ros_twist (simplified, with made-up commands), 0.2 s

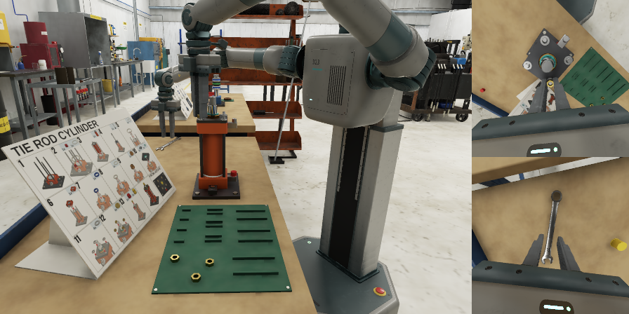R 484 -627 45, 0 0 -100, -66 76 0, 34. L 571 -80 252, 0 0 -100, -29 96 0, 16. Base. Camera 962 745 430, -50 -80 -33, -85 53 1

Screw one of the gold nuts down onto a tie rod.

right_twist: {linear: {x: 0.000, y: 0.000, z: 0.000}, angular: {x: 0.00, y: 0.00, z: 0.00}}
right_gripper: {position: 0.034}
left_twist: {linear: {x: -0.003, y: -0.003, z: -0.001}, angular: {x: 0.02, y: 0.00, z: -2.16}}
left_gripper: {position: 0.000}
cmd_vel: {linear: {x: 0.000, y: 0.000}, angular: {z: 0.00}}
